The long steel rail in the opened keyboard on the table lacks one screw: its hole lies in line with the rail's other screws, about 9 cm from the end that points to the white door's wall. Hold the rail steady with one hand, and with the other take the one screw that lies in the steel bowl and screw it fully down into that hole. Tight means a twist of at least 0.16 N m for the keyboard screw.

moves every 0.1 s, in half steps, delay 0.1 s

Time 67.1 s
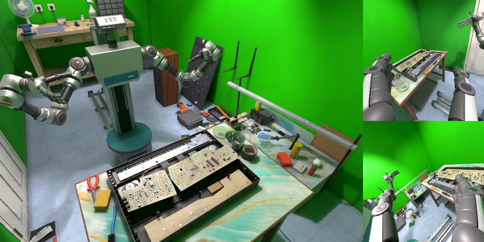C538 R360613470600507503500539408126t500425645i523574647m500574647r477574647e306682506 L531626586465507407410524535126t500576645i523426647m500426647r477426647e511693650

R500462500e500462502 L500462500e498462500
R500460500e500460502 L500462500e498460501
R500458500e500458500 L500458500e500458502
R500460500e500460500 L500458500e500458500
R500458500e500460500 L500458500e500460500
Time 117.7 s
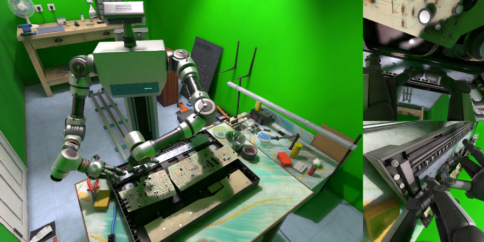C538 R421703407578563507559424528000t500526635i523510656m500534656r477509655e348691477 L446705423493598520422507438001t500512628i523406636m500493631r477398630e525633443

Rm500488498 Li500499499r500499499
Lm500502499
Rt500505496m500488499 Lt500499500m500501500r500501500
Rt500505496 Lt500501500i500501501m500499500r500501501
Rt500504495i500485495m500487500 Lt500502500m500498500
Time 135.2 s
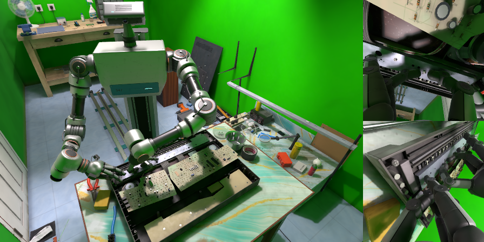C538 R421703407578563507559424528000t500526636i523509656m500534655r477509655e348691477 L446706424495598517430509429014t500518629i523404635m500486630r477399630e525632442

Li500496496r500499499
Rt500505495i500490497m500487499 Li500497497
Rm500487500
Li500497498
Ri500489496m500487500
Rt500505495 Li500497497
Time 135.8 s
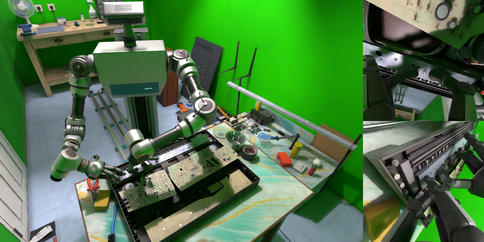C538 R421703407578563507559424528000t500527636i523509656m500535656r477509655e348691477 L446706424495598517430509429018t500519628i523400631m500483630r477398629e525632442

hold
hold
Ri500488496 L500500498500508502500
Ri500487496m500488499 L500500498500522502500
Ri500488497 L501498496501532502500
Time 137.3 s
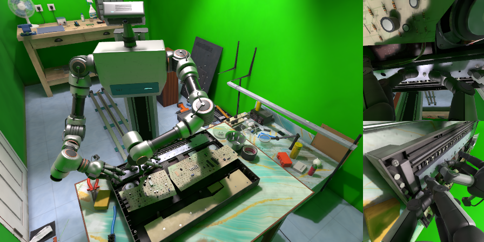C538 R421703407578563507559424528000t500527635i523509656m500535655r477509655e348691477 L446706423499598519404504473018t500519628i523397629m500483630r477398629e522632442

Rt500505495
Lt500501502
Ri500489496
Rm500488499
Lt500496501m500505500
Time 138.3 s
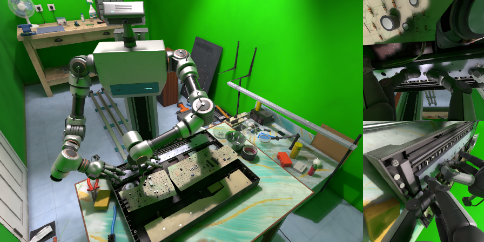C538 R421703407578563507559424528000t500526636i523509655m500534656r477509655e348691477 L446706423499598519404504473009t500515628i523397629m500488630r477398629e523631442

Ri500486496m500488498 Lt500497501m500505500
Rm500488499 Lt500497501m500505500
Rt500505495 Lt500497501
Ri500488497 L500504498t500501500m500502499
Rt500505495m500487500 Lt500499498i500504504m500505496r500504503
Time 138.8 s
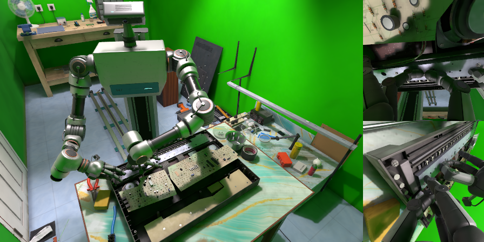C538 R421703407578563507559424528000t500527636i523509655m500535655r477509655e348691477 L446706423499598519404504473001t500512629i523397629m500493631r477398629e523631442

Rt500505495 Li500506505r500506505
Lt500497499i500506505m500505497r500506505
Li500506505r500506505
Rm500488499 Li500506505r500506505
Ri500489497 Li500507505r500507505
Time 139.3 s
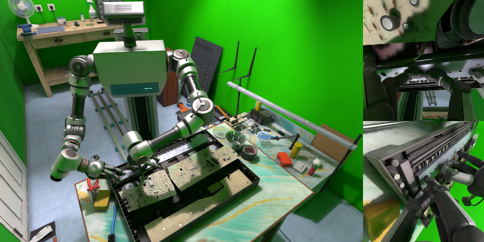C538 R421703407578563507559424528000t500526636i523509656m500534656r477509655e348691477 L446706423499598519404504473000t500512628i523404635m500494630r477405635e523632442

Li500504503r500506504
Rm500488499 Lt500499500i500499500m500502499r500501500
Ri500490497 Lt500501500i500495497m500500499r500496497
Lm500499500
Rt500506496 Lt500502500m500498500
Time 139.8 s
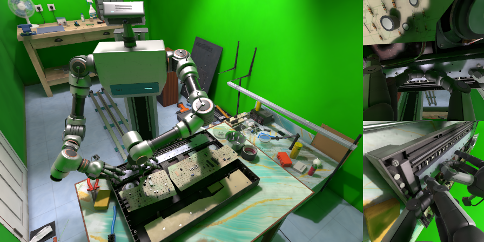C538 R421703407578563507559424528000t500526636i523509656m500534656r477509655e348691477 L446706423499598519404504473001t500512628i523406637m500493630r477408637e523632442

Lt500503500m500497500
Ri500489496m500488498 Lt500505500m500496500
Rt500505495m500488499 Lt500510501i500497497m500489500r500496497
Lt500511502i500495496m500488501r500494495
Lt500510503i500494495r500493495
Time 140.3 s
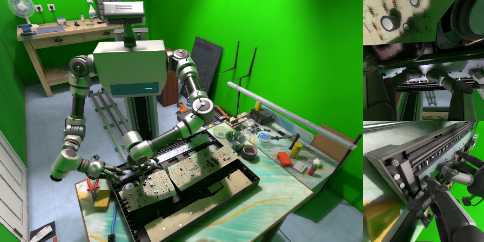C538 R421703407578563507559424528000t500527636i523509655m500534655r477509655e348691477 L446706423499598519404504472012t500517627i523404634m500487630r477405635e523632442

Rt500505495i500488496 Lt500508503i500495496m500497501r500495496
Lt500507502r500497497
Ri500489497 Lt500506502m500502500
Lt500498501
Ri500488497 Lt500494500i500502501m500504498r500498499
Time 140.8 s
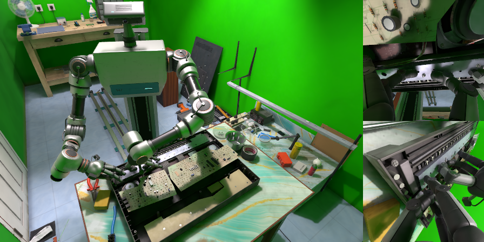C538 R421703407578563507559424528000t500527635i523509655m500534655r477509655e348691477 L446706423499598519404504472024t500524628i523398630m500482631r477402633e523632442

Ri500487496 Lt500493500i500505505m500504498r500501501
Rt500505496i500488497 L500500502504506499500i500506505r500504503
L499496504508518500500i500506505r500506504
L499496506512526503500t500501501i500496496m500497502r500495496
L499498506514526503500m500497502
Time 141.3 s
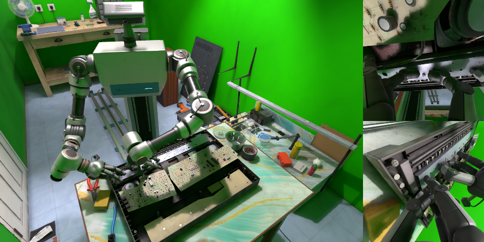C538 R421703407578563507559424528000t500527636i523509656m500534655r477509655e348691477 L446706424500597523402505481014t500517628i523404635m500486629r477406636e521632441

L499500504510520502500
Rt500505495 L500502500
Lr500498498
hold
R500500500500500500500
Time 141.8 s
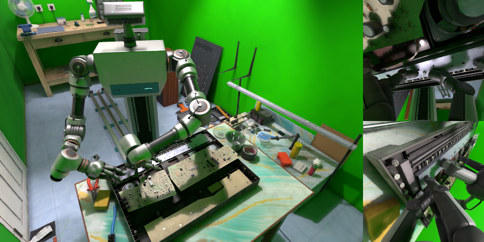C538 R421703407578563507559424528000t500527635i523509656m500534655r477509655e348691477 L446706425502596528400504493018t500519629i523398629m500483631r477399630e519632441

hold
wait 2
Ri500491497
Rt500505496
Ri500492497
Rm500488499
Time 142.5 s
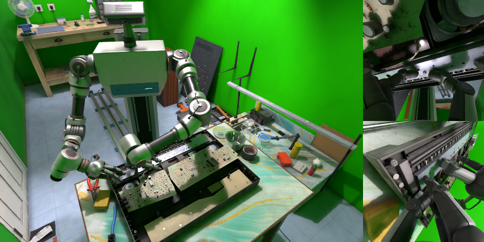C538 R421702407578563507559424528000t500526635i523507655m500534655r477509655e348691476 L446706425502596528400504493018t500519629i523398629m500483631r477399631e519632441

Ri500493497
hold
Rm500488499
R498506500i500494498 L500500500502502500500
R498508500 L500502502502504500500
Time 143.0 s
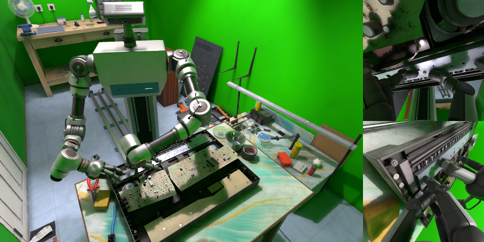C538 R421703407578563507559424528000t500526636i523507654m500534655r477509655e348691477 L446706425502596529400504493018t500519629i523398629m500483631r477399631e519632441

R498510500 L500504502502504500500
R500510500t500505495i500494499m500488500 L500504502
hold
Lt500500501
Ri500490498
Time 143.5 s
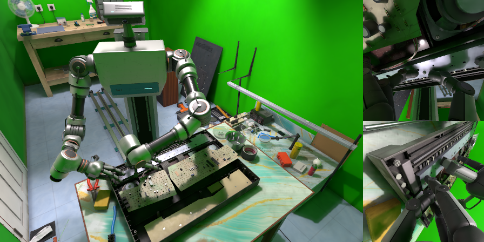C538 R421703407578562507558424528000t500526636i523510656m500534656r477509655e347691477 L446706425502596529400504495018t500518628i523398629m500483631r477399631e519633441

Rt500506495m500488499
Lt500501501
Lt500498501m500503500r500498498
Ri500492498 Lt500496501m500505500
Ri500491497
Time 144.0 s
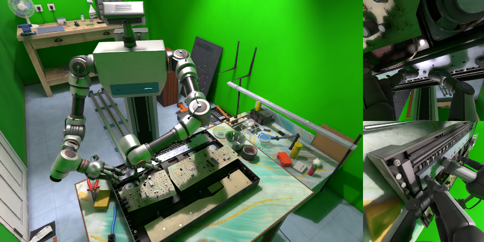C538 R421703407578562508558424528000t500526636i523510656m500534656r477509655e347691477 L446706425502596529400504495016t500518628i523398629m500484631r477399631e519633441

Lt500496500m500505500r500498498
Ri500492498 L502504499t500497500m500505500
Rt500506496i500491497m500488498 Lt500497500m500505500
Lt500497501m500505500
Lt500497501m500505500
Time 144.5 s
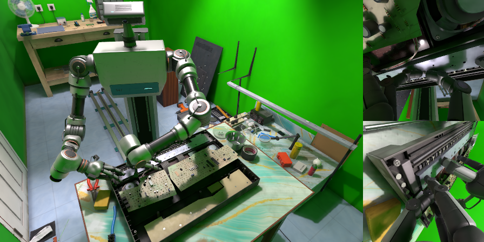C538 R421703407578562508558424528000t500526636i523510655m500534655r477509655e347691477 L446706425502596529400504495003t500512628i523398629m500492631r477400632e519633441

Rm500488499 Lt500501500m500501499
Rt500505495i500490497 Lt500499499i500501501m500504497r500499499
Ri500489497 Lt500499498i500504503r500503502
Rm500487500 Lt500497499i500505504m500505498r500505504
Rt500505495i500488497 Li500506505r500505504
Li500505504r500503502
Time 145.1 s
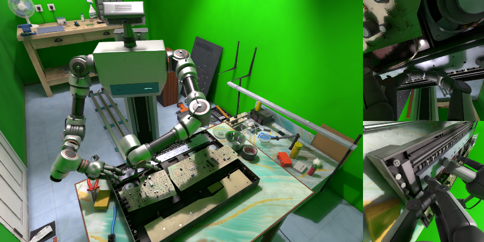C538 R421703407578562508558424527000t500527635i523510655m500534655r477509655e347691477 L446706425502596529400504495002t500512628i523401631m500493630r477405636e519633441

Ri500489497m500488500 Lt500498499i500506504
Li500506504
Rm500488499 L500502500i500506504r500499499
L500500500
L500498500i500504503
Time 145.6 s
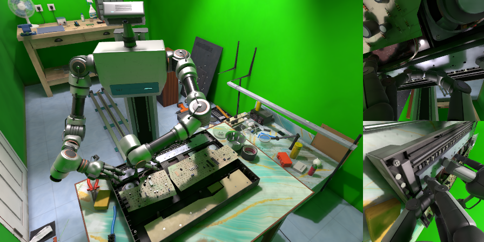C538 R421703407578562508558424527000t500526636i523509655m500534656r477509655e347691477 L446706425502596529400504495001t500512628i523410638m500493630r477412641e519633441

L500496498i500504503m500503498r500496497
Rm500488499 L499492498t500499500m500502499r500494496
Rt500506496 L499490498498498500500i500500501r500492495
L499486496488494497500i500498499
L498484491476490496500t500498499i500497498r500495496
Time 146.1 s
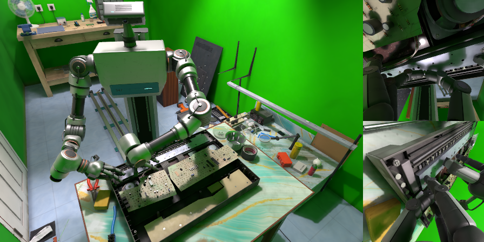C538 R421703407578562508558424527000t500526636i523509655m500534656r477509655e347691477 L446704425502596529400504494001t500512629i523413641m500493630r477410639e519632441

Rt500505495 L498484491468488496500
L498482491466486496500r500499499
L497482489466486496500m500503499r500502501
L497484489468486494500i500499499
L496486493470486495500r500503502
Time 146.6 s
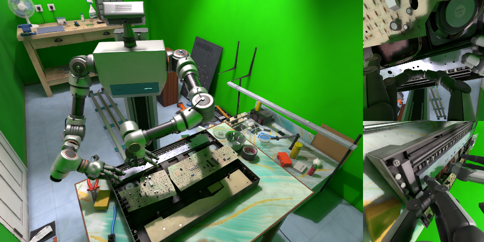C538 R421703407578562508558424527000t500526636i523509655m500534656r477509655e347691477 L445699422505600498402504480001t500512629i523410639m500493631r477407637e522623439

L498486493476490496500
L499492496486494499500
hold
hold
Rm500488498
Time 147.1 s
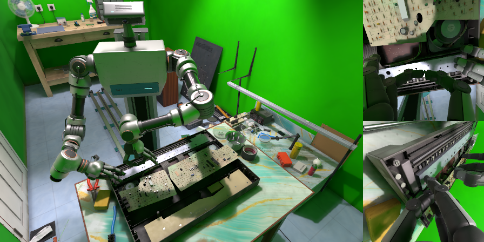C538 R421703407578562508558424527000t500526635i523509655m500534656r477509655e347691477 L445697421507598484404503473001t500512629i523410638m500493631r477409638e521620439

Rt500506496
Li500496497r500496497
Rm500488499
Rt500505496
Rm500487500 Li500496497r500496497
Rt500504495 Li500496497r500496497
Rm500487500
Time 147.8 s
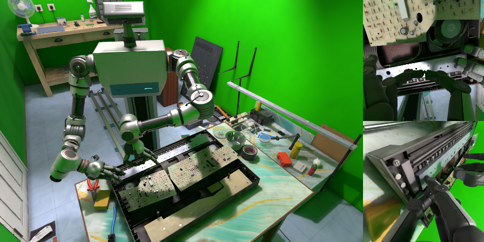C538 R421703407578562508558424527000t500527635i523509655m500535655r477509655e347691477 L445697421507598484404503473001t500512629i523406635m500493631r477405635e521620439

Li500497497r500496497
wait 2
Rm500488499
hold
Rt500506496
hold
L500502498496502499500
Rt500508492 L498504500486506497500
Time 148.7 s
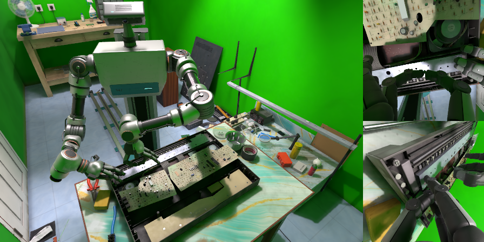C538 R421703407578562508558424527000t500526636i523509655m500534656r477509655e347691477 L445697421507598484404503473001t500512629i523401631m500493631r477399631e521620439

Rt500505495 L496504499479510495500
Rt500505495 L496506499472514495500
L496508499470514495500
L498508500470514495500
L498508500470514495500
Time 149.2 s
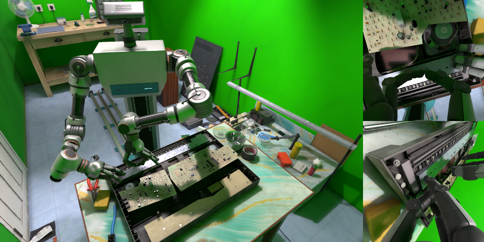C538 R421703407578562508558424527000t500526635i523509655m500534656r477509655e347691477 L444698420509593464402502482001t500512629i523401631m500493631r477399631e518618438

L496510501470514495500
L496512501470514495500
Rt500505496 L498514500468514494500
L498514500470514495500
Rm500488498 L498512501477512494500
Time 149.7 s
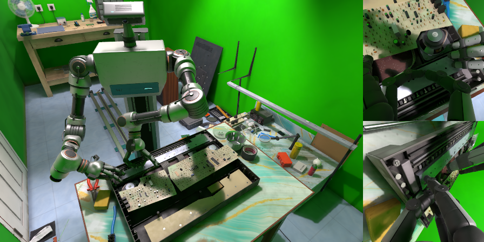C538 R421703407578562508558424527000t500526635i523509655m500534656r477509655e348691476 L443700420506578438400504495001t500512629i523401631m500493631r477399631e512618437

Rt500506496 L498510501483508496500
Rm500488499 L498508500486504499500
L499504498492504498500
Rt500505495
Rm500487500 L500500500500500500500
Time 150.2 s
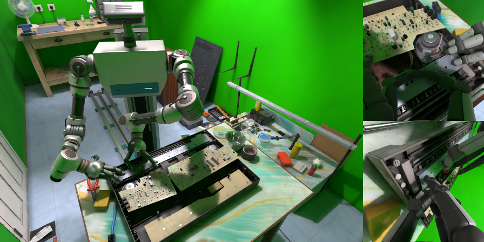C538 R421703407578562508558424527000t500527636i523509655m500535655r477509655e347691477 L443702420503567426400507502001t500512629i523401631m500493631r477399631e507620436

hold
hold
Rt500505495 L500504498
L500506498
L502508499
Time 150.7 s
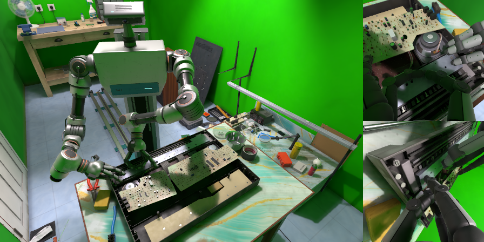C538 R421703407578562508558424527000t500526636i523509655m500534656r477509655e347691477 L443703420503567426400507502001t500512629i523401631m500493631r477399631e507620436

Rm500488499
L500504500
Rt500506496 L500504500
L500504498
L500504498
